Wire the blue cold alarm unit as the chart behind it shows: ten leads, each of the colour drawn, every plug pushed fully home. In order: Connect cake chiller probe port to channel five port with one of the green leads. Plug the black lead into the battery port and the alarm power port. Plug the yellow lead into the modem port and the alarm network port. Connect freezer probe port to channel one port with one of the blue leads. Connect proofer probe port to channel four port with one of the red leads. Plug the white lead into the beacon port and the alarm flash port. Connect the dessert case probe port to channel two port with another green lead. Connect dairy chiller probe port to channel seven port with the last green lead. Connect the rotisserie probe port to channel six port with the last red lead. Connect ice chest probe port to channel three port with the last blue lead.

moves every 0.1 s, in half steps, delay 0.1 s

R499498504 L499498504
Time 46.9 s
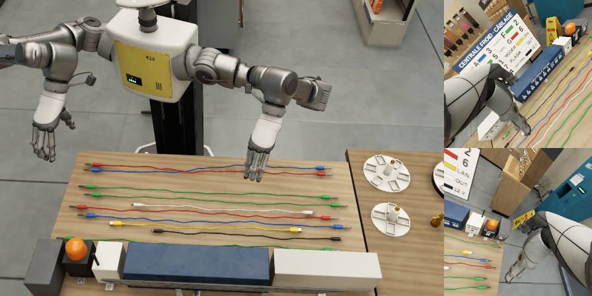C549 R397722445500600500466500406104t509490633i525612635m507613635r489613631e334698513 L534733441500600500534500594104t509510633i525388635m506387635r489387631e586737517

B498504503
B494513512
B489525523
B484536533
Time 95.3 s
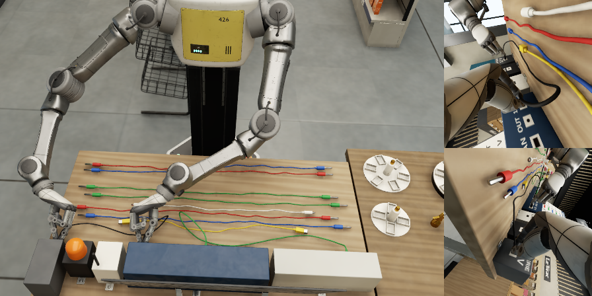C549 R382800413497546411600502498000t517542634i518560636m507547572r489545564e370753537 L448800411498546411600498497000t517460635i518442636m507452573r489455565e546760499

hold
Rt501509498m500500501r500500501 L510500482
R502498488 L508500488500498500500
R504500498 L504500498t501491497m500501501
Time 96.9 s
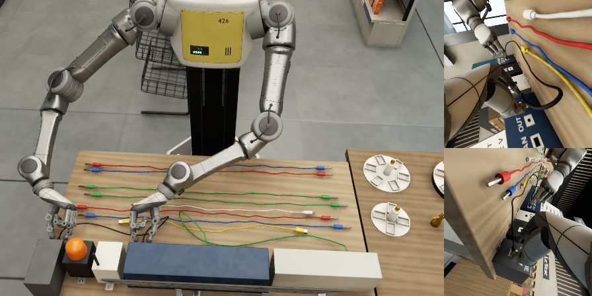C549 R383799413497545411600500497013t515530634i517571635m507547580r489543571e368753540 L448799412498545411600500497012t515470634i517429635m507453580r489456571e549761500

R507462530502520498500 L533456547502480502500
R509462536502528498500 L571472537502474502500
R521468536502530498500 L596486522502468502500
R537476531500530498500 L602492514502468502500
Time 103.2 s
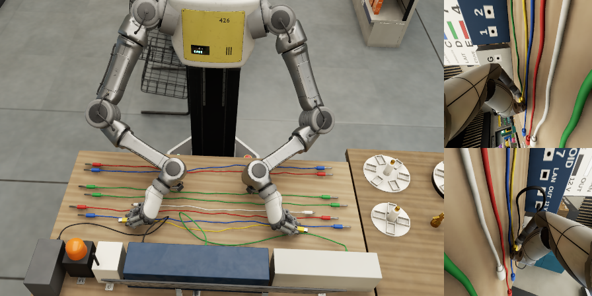C549 R433809433417556492509500400005t515531635i517558636m507547579r489543571e404766515 L573809428582556485518501598004t516468634i518442636m507453578r489456570e597775523

Rt503529490m500500497r500500497 L500506504t503473490m500500497r500500497
R498502502t503529490i505472487m500500497r500500497 L500494504t503473490m500500497r500500497
R498498502t503529490m500500497r500500497 L500476504t503473490m500500497r500499497
R498490504500494498500t503529490i505471487m500500497r500501497 L498446504500506500500t503473490m500500497r500499497e520480492
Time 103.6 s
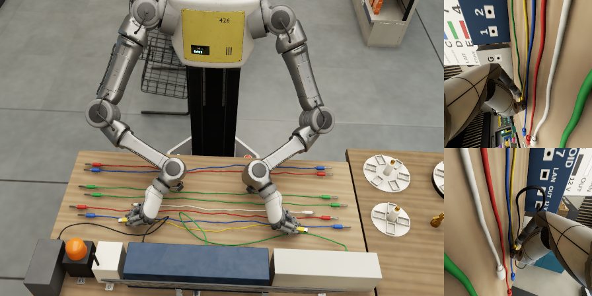C549 R433809433417556492509500400003t516533635i518558636m507547575r489544567e404766515 L573809428582556485518501598003t516466634i518442636m507453574r489456566e597775523

R498480506500486500500t503529489m500500497r500501497 L492424508500514500500t503473490i504528487m500500497r500499497e532472491
R498472508500478500500t503526491i504474488m500500497r500501497 L465426525500520500500t503473490m500500497r500499497e522482496
R498470508500472500500t502519495i503482493m500500497r500501497 L433442539500524500500t503473490m500499497e506496498
R498472506500472500500t502517495i502484494m500501497 L413462546500528500500t503473490r500499498e490504498
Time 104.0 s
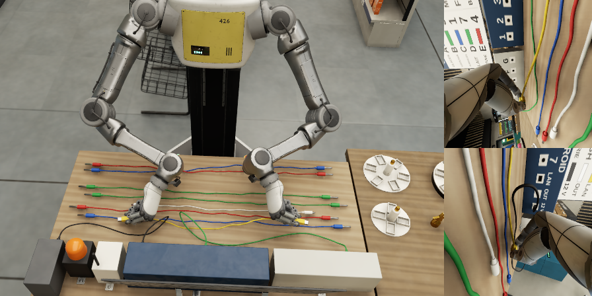C549 R433806433419556484519500402004t515532635i518557636m507547571r489545562e399763516 L570795430580556477527501596003t516467634i519442636m507453570r489455562e603771522

R498472504500472500500t502517495r500501499 L405476546500528498500t503473490r500499499e480508496
R498472504500472498500t502516496i499485494m500501499r500501499 L401486538500528498500t503473490e470510491
R498472504500472498500t502518495i503483493 L397490530500528500500t503473490e462510485
R496472502500472500500t502520494i504480492 L396492524500528500500t503473490e458508483
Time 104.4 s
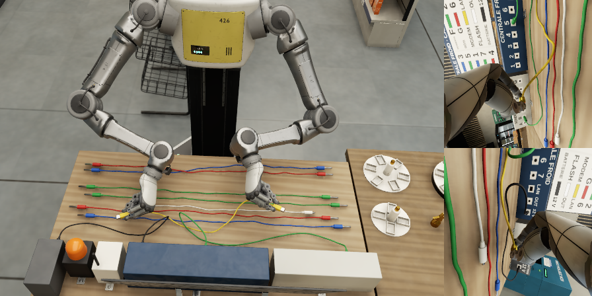C549 R433800433423556469537500407005t515532635i518557636m507548568r489546560e388758519 L552790438574556463545500589003t516467634i519442636m507452568r489454560e599773522

R496472500500470500500t502523493i504478491 L394494520500528500500t503473490e456506481
R494474496500470500500t502521494i504480492 L394496514500528502500t503473490e454502477
R494476492500472500500t501523493i504478491 L396498510500528502500t503473490e454500477
R494480486500472498500t502525492i505475489 L398500506500528500500t503473490e452498477
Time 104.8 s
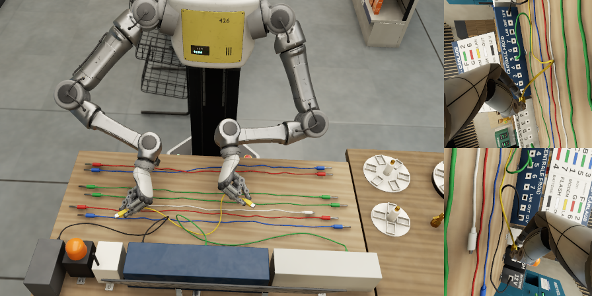C549 R433795433432556453557500418005t515532635i518557636m507548568r489546560e378750523 L529788442565555448563500578003t516467634i519442636m507452568r489453560e590774518

R492482484500472498500t502527491i505473488 L398498504500528500500t503473490e449494475
R490484482500472500500t502530489i506470486 L398498498502528502500t503473490e449492473
R492488480500470500500t502530489 L398498490500528502500t503473490e449488471
R494492478500470500500t501530489 L400500480500530502500t503473490e451482469
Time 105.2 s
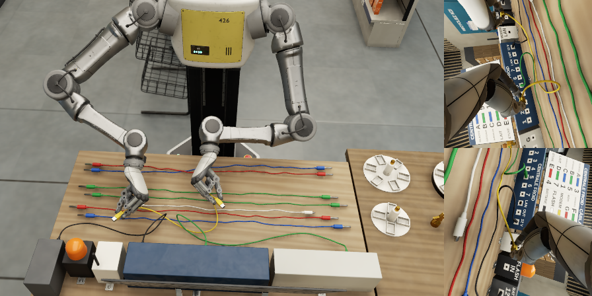C549 R431790428445556438575500433004t515532635i518557636m507548568r489546560e371742526 L502788442551555434579500561003t516467634i519442636m507452568r489453560e579773512

R494496476500472500500t501530489 L405498470500530502500t503473490e453476469
R494502476500472498500t501530489 L413498456500530502500t503473490e457468467
R496506480500470498500t501530489 L423500442500530502500t503473490
R494510482500470500500t501530489 L435502435500530502500t503473490
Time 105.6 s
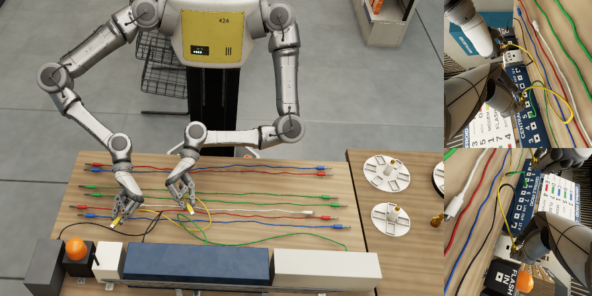C549 R430790422460556428587500451004t515532635i518556636m507548568r489546560e367737528 L480788435536555425590500543003t516467634i519442636m507452568r489453560e568768505

R496512484500472500500t500530489 L449506435500528502500t503473490
R498510488498478500500t500530489 L469514445500522502500t503473490
R500506492500486498500t499523493i504478491 L487518454500516502500t503473490
R500504496500494500500t498516495i503485494 L499516470t503473490
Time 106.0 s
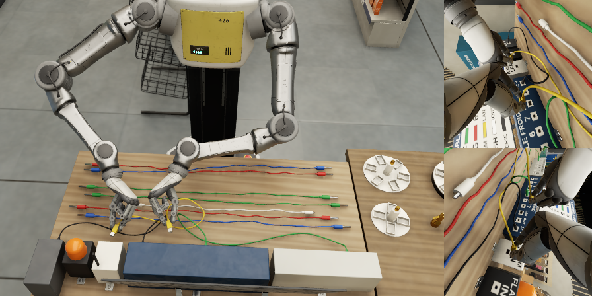C549 R430793418475556421595500470004t515532635i518556636m507548568r489546560e366737529 L467790421521555419597499525003t516467634i519442636m507452568r489453560e561762500

R502500498t498516495 L504512482t503473490
R502500500500500500500t497517495 L504506492t503473490
Rt497517495i501485494 Lt503473490
Rt497517495 Lt503473490
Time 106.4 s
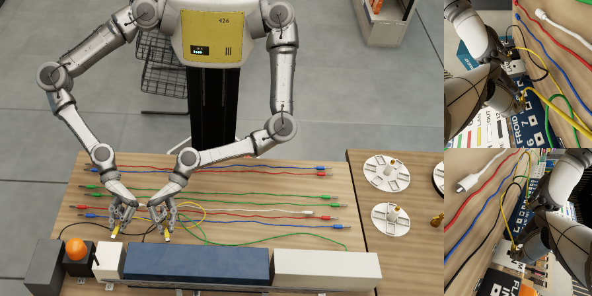C549 R430794417477556420596500473005t515532635i519557636m507548568r489546560e367738529 L466793417518555419598500522003t516467634i519442636m507452568r489453560e560761499

Rt497516495 Lt503473490
Rt497516495i503484494 Lt503473490
Rt496516495 Lt503473490
R504496502t496516495 L504498502t503473490
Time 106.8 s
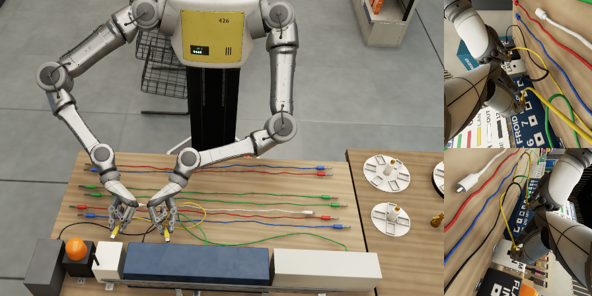C549 R430794417477556420596500473005t515532635i518557636m507548568r489546560e367738529 L466793416518555419598500522003t516467634i519442636m507452568r489453560e560761499

Rt496516496 L506498502t503473490
Rt496516496 Lt503473490
Rt496516496 Lt503473490
Rt496517495 Lt503473490
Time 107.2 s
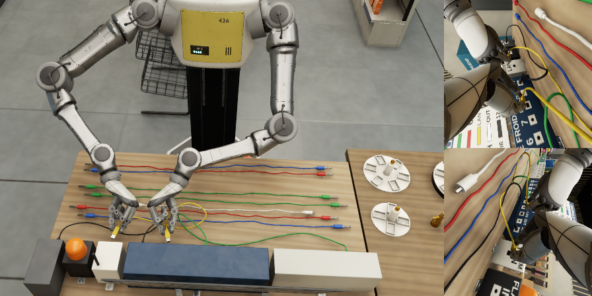C549 R430793417477556420596500473005t515532635i519557636m507548568r489546560e367738529 L466793416518555419598500522003t516467634i519442636m507452568r489453560e560761499

Rt496517495 Lt503473490
R502504500t496516495 L502506498t503473490
R502518494t496516495 L504520492t503473490
R502526490t496516495 L504526488t503473490
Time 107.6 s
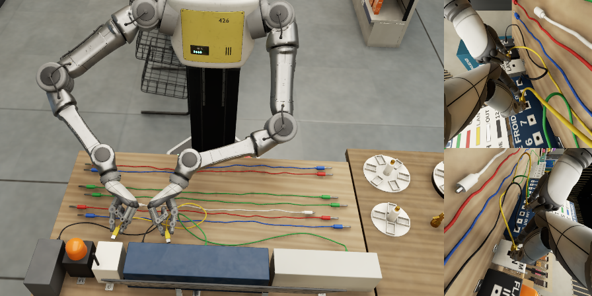C549 R430795417477556420596500473005t515532635i519557636m507548568r489546560e367738529 L466795416518555419598500522003t516467634i519442636m507452568r489453560e560761499

R500524486t496516496 L504522484t503473490
R500514486t496516496 L504514484t503473490
R502504486t496516496 L504506488t503473490
R502498488t496517495 L502498490t503473490
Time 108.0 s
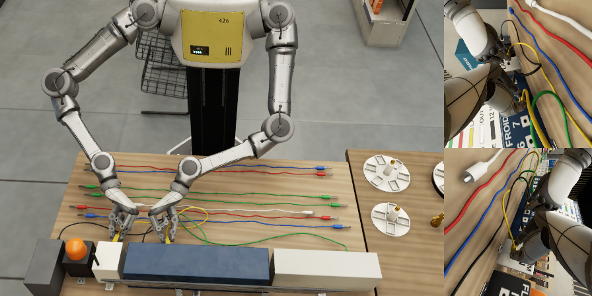C549 R430800413477556420596500473005t515532635i519557636m507548568r489546560e370743528 L467800412518555419598500522003t516467634i519442636m507452568r489453560e558763500

R502496492t496517495 L502496492t503473490
R504496494500496500500t496517495 L500498494500504500500t503473490
R502498498500490500500t496516495 L502498496500512500500t503473490
R498500500500482500500t496516495 L506498496500518500500t503473490i504527487
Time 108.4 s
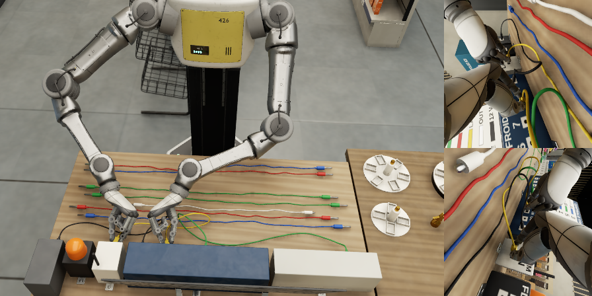C549 R430799411479556420597500475005t515532635i519557636m507548568r489546560e371743526 L466799411516555418598500519003t516467634i519442636m507452568r489453560e557762500

R494500500500476500500t496516495 L512500496500524500500t503473490
R490498500500474500500t496516495 L514500494500526500500t503473491
R490498498500478500500t496517495i502483493 L518500490500524500500t503473491
R492498496500484500500t497520494i503480492 L516500490500516500500t503474491
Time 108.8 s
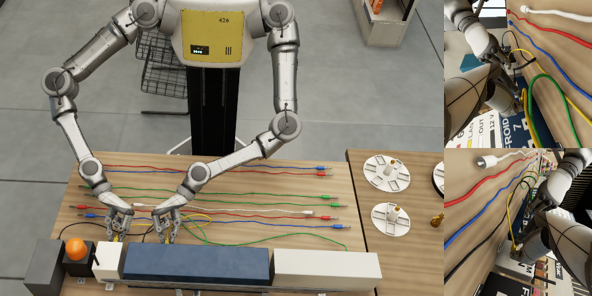C549 R429799411492556418599500490005t515532635i519557636m507548568r489546560e370742527 L467799411504555417600500505003t516466634i518442636m507452568r489453560e563758497

Rt497523493i504477490 L510500488500508500500t503474491
Rt497525492i505475489 L508502488t503474491
Rt497527491i505472487 Lt503474491
Rt498530489i506470485 Lt503474491
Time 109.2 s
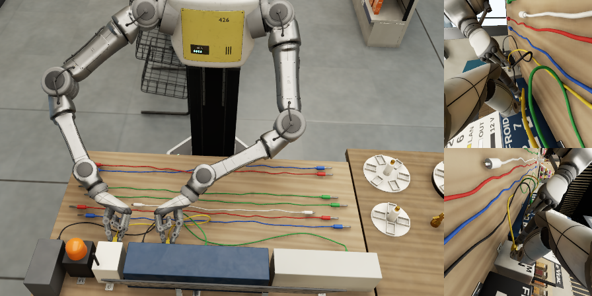C549 R428799412498556417600499497004t516532635i518557636m507548568r489546560e371742526 L468799411497556417600500497003t516466634i518442636m507452568r489453560e567756496

Rt497530489 Lt503474491
Rt497530490 Lt503474491
Rt497530490i505471486 L506502490t503474491
R502498504t497530489 L502502500t503474491
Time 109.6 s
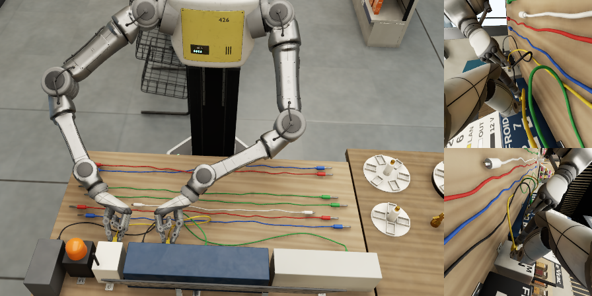C549 R428799411498556417600499497004t515532635i518556636m507548568r489546560e371742526 L468799411497556417600500497003t516466634i518442636m507452568r489453560e567756496

R508498514t496530489 L498502510500498500500t503474491
R514498514500512500500t496527490i505472487 L492498512500488500500t503474491
R516494510498526500500t495519494i503480492 L486494510500476500500t503473491e464522513
R514492508498532500500t496516496i502484494 L490492508498470500500t503473490e454524513
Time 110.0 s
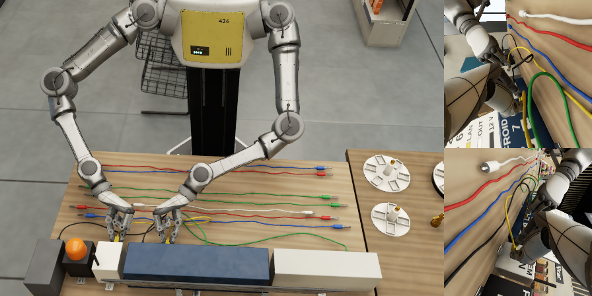C549 R430800413492556418600500490004t515532635i518557636m507548568r489546560e370742527 L467800412503556417600500503003t516467634i518442636m507452568r489453560e566758497

R510494504500530500500t496519495i503482493 L494494506498468500500t503473490
R506498496500520500500t497519495i503483494 L498498498500478502500t503473490
R504498490t497518495i503485494 L500498490t503473490
R502498490t497518495 L502498488t503473490
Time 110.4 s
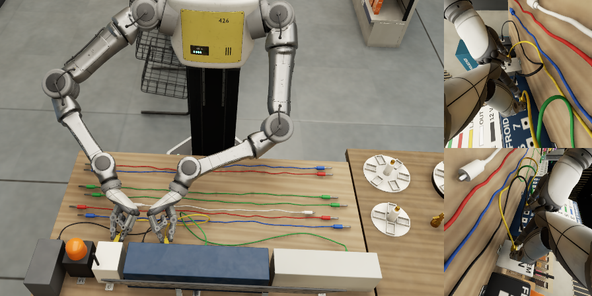C549 R430799413478556420596499473005t515531635i518556636m507548568r489546560e371744527 L466799412518556419598500521003t516467634i518442636m507452568r489453560e557762500

R504496492500498502500t497518495i502486495 L500496494498502500500t503473490
R504496496500494502500t496518495 L502498498498506500500t503473490
R502498500500488500500t497517495 L504498498500514500500t503473490
R496500500500480500500t496517495 L508498496500522500500t503473490
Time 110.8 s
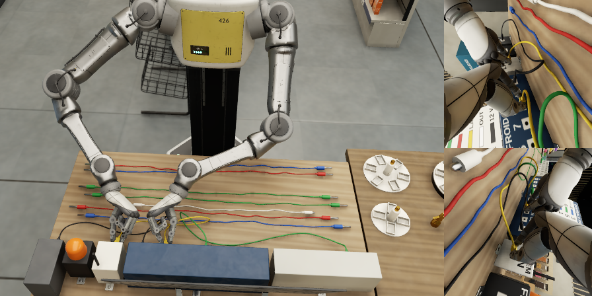C549 R431799411480556420597500476005t515531635i518557636m507548568r489546560e372743526 L465799410515556418598500518003t516467634i518442636m507452568r489453560e557762500

R492500500500474500500t497517495 L512500496500526500500t503473491
R490498498500474500500t497519494i503484494 L514502496500524500500t503474491
R490498496500478500500t497522493i503481492 L516502492500522500500t503473491
R494498496500488500500t497525492i503479491 L512500492500514500500t503473490
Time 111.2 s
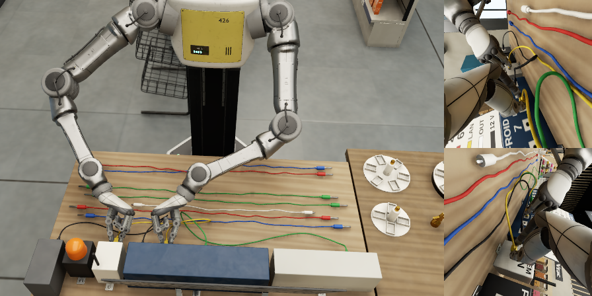C549 R429799411494556417600500493005t515531635i519556636m507548568r489546560e371742526 L466799410501555417600500501003t516466634i518442636m507452568r489453560e563758497

Rt498527491i502477490 Lt503473490
R502498498500498500500t498529490i500476489 Lt503473490
Rt499530489i503472486 Lt503474491
Rt498531489 Lt503474491
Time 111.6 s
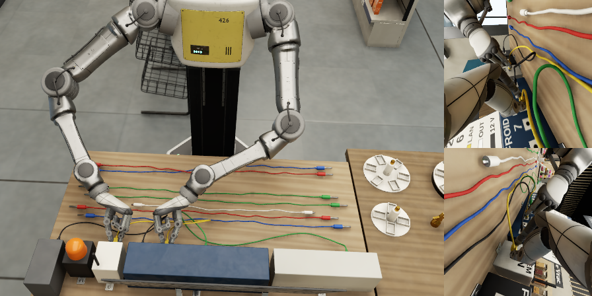C549 R429799411498556417600500497004t515532635i519556636m507548568r489546560e371742526 L467799410497555417600501497003t516466634i518442636m507452568r489453560e566756496

R502498496t499534487i505469484 Lt503471489i506531485
R500498492t499537485i506465481 L508502490t503467486i506534481
R500500486t499538484i506465480 L512504484t504466486i507535481
R500500482t499538484i506464480 L512504482t503466486
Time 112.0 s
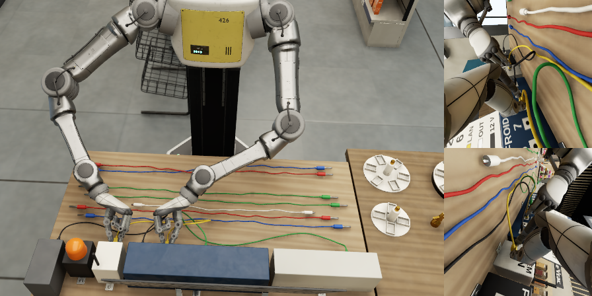C549 R429799411498556417600500497004t515532635i518556636m507548568r489546560e371742525 L467799410497555417600501497003t516466634i517442636m507452568r489453560e566756496

R500500478t499537485 L512502480t504466486
R499500474t505537484 L509504476t504466485
R497500470t505537484 L509504474t503466485
R497500466t504537484i506464480 L511504470t504466485
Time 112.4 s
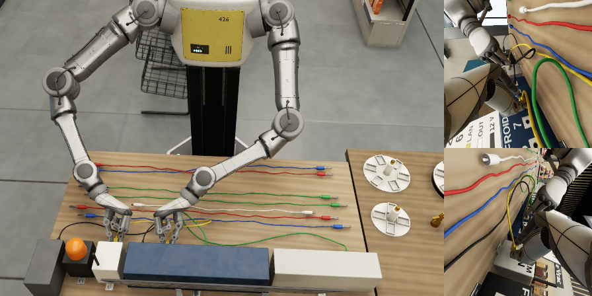C549 R429799410498556417600499497004t516533634i519557636m507548568r489546560e372742525 L467799409497555417600501497003t516466634i518442636m507452568r489453560e565755495

R497500464t504537485 L511504470t504466486
R499504474t505537485 Lt504466486
Rt505537485 Lt504466486
Rt505537485 Lt504466486
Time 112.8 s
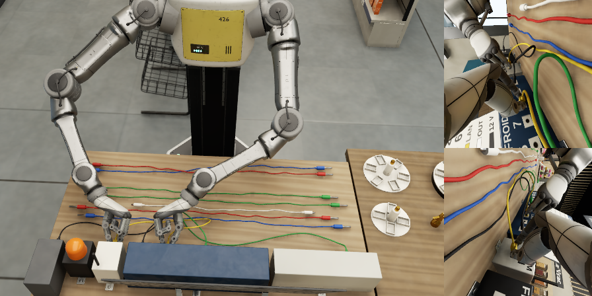C549 R429799408498556417600499497004t516533634i518557636m507548568r489546560e373742523 L467799408497556417600501496003t516466634i518442636m507452568r489453560e564755495

Rt505537485 Lt504466486
R500500482t504535486i506466482 Lt503468487i506533483
R502500490t503531489i505470485 L510504484t503472490i506529486
R504500500t503524493i504476490 L506504494t503475491i505527487
R504500502t501510498i501491497 L504502494t502477492i504525489
Rt500501500i500501500 Lt502478493i504523490
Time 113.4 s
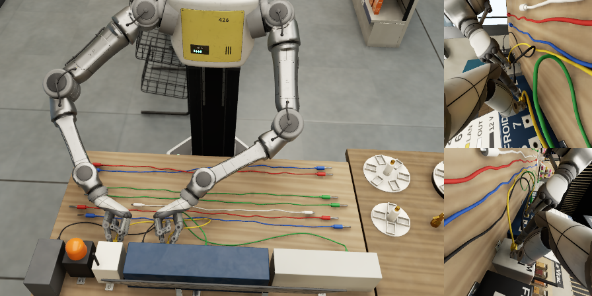C549 R429799408498556417600500497005t515531635i518556636m507548568r489546560e373742523 L467799408497556417600501497003t516467634i518442636m507452568r489453560e565755495

Rt500501499 Lt502479493i504522490
Rt500501499i500502500 Lt502479494i503521491
Ri500503500 Lt502480494
Rt500500499i500505500 Lt502480494i503520492
Rt500498499i499514500m500499503r500499503 Lt502480494
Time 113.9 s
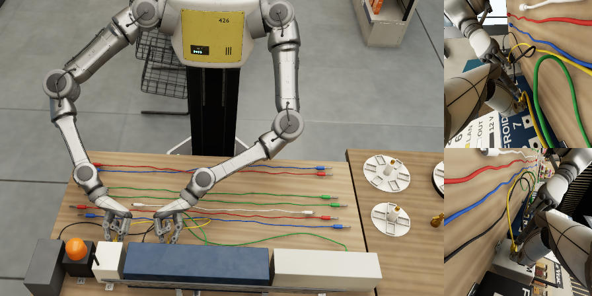C549 R429799408498556417600500497008t515529635i518557636m507548568r489546560e373742524 L467799408497556417600501497004t516467634i518442636m507452568r489453560e565755495

Ri498520499m500499507r500498506 Lt502480494
Rt500499500i498512498m500498508r500498508 Lt503481494i493521490
R502498504t500502500i499502499m500500506r500498507 Li491521490
R500498516t501503500i500496500m499500505r500499505 Lt505480494i494521490
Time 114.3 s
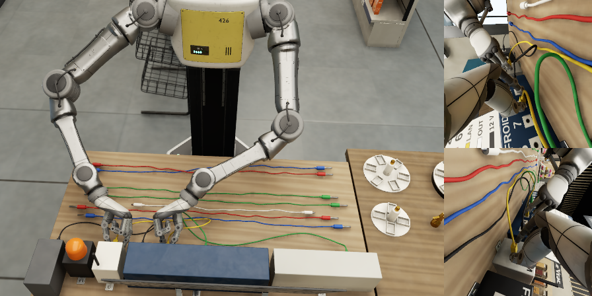C549 R429800408498556417600500497017t515527634i517573635m507547574r489544566e372742524 L467799407497555417600501498004t516467634i528442637m507452568r489453560e565755496

R497498528t500504500i500496500m499500502r500500503 Lt505481494i499520491
R497498532m500500502 Lt506480494i502519492
R497498528t501503500m500500502 Lt506480494
R500500516 Lt506480494i493522490
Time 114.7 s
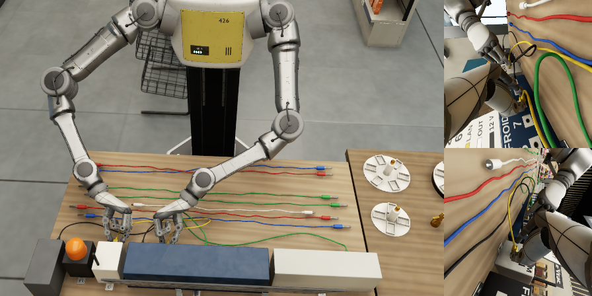C549 R428800412498556417600500497011t515530634i517569635m507547578r489543571e369742527 L467799407497555417600500497004t516467634i526442637m507452568r489453560e565755495

Lt507481494
R502498502 Lt508481494
Lt509481494i501520492
Lt509480494i503518493
